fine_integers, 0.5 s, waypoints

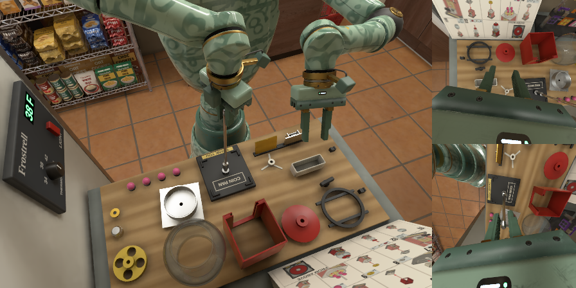R 421 -126 308, 0 1 -100, 94 35 0, 17. L 517 67 262, 55 -15 -82, -26 -97 0, 36. Base. Camera 788 -261 792, -53 15 -84, 34 94 -4
42112,-12576,30823,-17855,-25773,-38,1735,51675,6721,26200,28970,-3760,9090,3607,0,0,0

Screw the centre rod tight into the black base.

41258,-16126,34447,-15007,-27615,-104,2635,46240,-722,19771,26246,-6425,11535,4042,7,-12,-2
